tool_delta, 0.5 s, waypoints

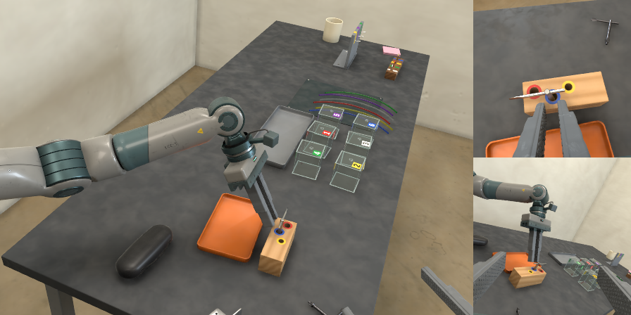R 281 559 455, -36 7 93, 88 -31 36, 128. L 138 713 783, 45 87 -19, -34 -3 -94, 17. Camera 791, 5 58 82, 100 -9 0

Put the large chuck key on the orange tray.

R500500500500500500500 L507501515500500500500
